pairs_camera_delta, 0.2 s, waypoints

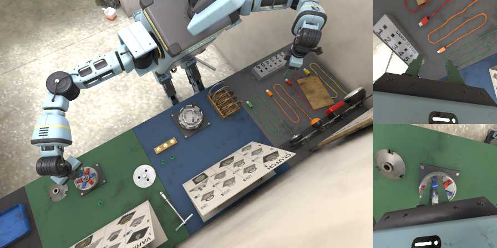R -492 228 963, 0 37 93, 57 -76 30, 14. L 496 -269 1041, 2 37 93, -26 90 -35, 58. Base. Camera 1053, -1 -37 -93

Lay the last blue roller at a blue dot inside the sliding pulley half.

R: position x=+0 y=+4 z=+8 rotation rx=+0.0 ry=-0.6 rz=-1.5 grip=-14 | L: position x=+0 y=+0 z=+0 | base forward=+0 left=+0 turn_left=+0.0
